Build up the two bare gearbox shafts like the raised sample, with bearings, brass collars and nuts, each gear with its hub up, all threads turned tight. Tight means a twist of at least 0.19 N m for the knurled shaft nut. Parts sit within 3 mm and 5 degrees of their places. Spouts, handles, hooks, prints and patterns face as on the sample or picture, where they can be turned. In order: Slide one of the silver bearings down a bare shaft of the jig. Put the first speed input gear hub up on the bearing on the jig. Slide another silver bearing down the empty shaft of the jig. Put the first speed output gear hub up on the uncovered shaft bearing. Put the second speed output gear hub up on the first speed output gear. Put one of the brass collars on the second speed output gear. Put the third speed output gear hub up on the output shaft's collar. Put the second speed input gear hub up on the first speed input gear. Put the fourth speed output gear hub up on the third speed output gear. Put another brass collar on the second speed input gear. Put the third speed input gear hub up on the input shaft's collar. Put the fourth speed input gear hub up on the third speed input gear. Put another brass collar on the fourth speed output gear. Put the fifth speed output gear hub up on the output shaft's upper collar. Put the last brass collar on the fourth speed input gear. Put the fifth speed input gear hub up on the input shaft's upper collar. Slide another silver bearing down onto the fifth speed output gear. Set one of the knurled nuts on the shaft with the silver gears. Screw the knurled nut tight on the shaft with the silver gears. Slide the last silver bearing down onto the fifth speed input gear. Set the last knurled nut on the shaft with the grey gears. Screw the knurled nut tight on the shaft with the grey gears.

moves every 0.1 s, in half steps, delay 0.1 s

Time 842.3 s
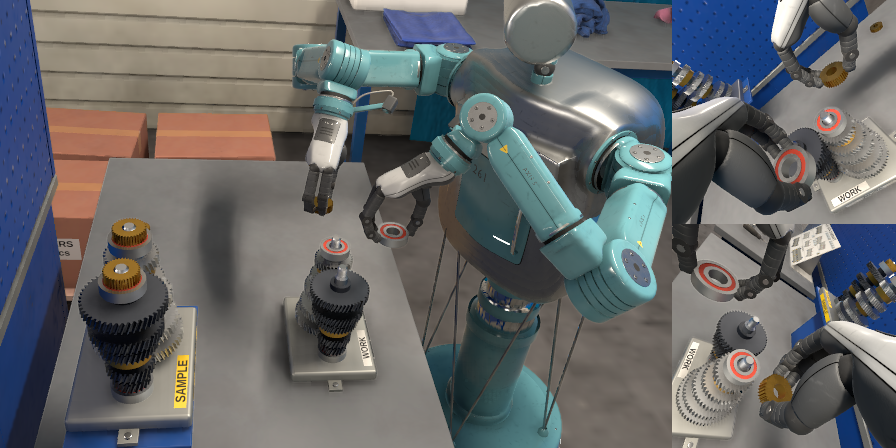C535 R517662486500600500473500404029t515526624i522570625m504570625e507641575 L544659464500600500597500525041t515481624i522425625m504425625e616649431

B501506511
hold
hold
hold
R501500498500498500500
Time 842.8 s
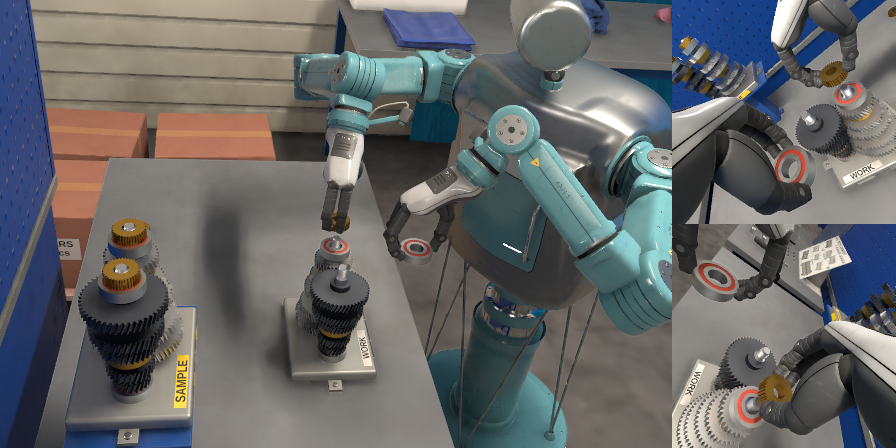C535 R519662483500600500475500403029t515526624i522570625m504570625e508642572 L546659462500600500596500527041t515481624i522425625m504425625e619649430

hold
hold
R499516502
R501530504
R498530506
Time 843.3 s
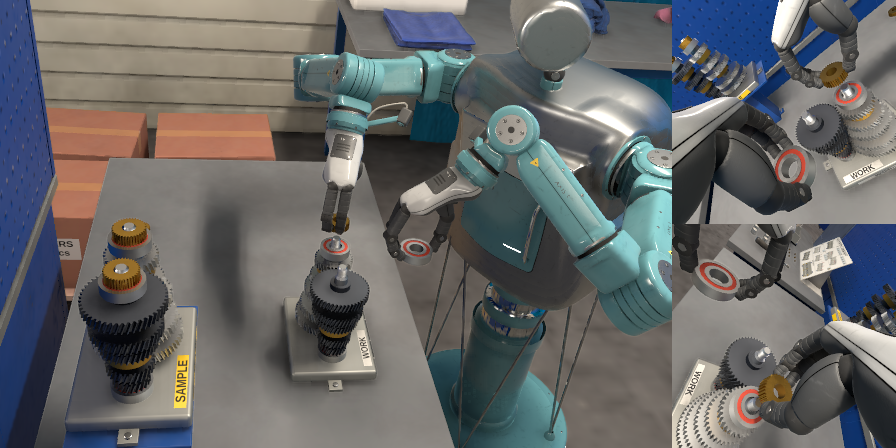C535 R519665483500600500476500403029t515526624i522570625m504570625e507644572 L547659462500600500596500527041t515481624i522425625m504425625e619649429

R499522504
R500520500
R501520498
R500514500
R498510499t501524492i499484495m501491497
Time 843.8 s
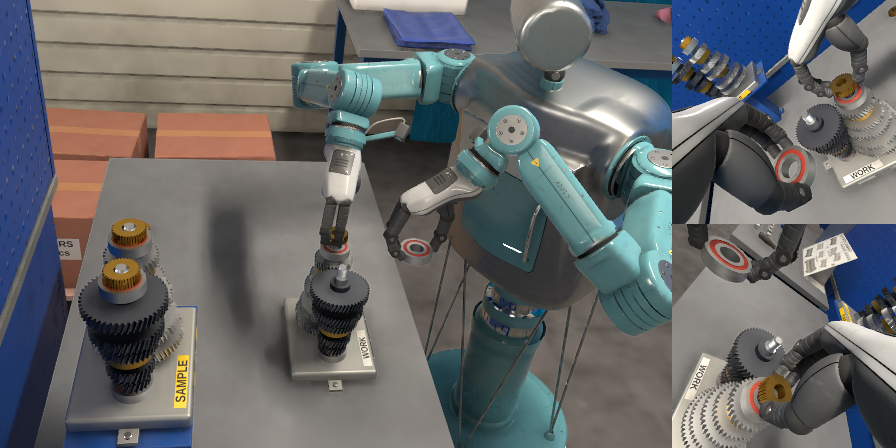C535 R519671483500600500476500403029t516525624i522569625m504569625e507647573 L547659462500600500596500527041t515481624i522425625m504425625e619649429

R498504499t500508498i499494499m500497499
R498504499t499500500i500501500m500501500
Rt500499500i500502500m500502500
R498502499t500499500i500502500m500503500
R498490499t500499500i500502500m500503500
R500478500501500502500t499494500i500506500m500506500
